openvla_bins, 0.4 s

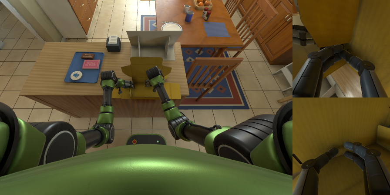R 26 -101 912, -37 16 91, -93 -14 -35, 11, tips 0 -15 145, 12 14 147, -12 14 147. L -117 -92 904, 75 9 66, -65 29 70, 0, tips 0 4 144, 12 -5 146, -12 -4 146. Base. Head 0 66. Camera 1636, 0 -41 -91

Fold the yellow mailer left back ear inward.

128 128 128 128 128 128 87 128 128 128 128 128 128 128 128 128 153 115 133 128 128 128 0 128 128 128 128 128 128 128 129 129 128 128 128 128 128
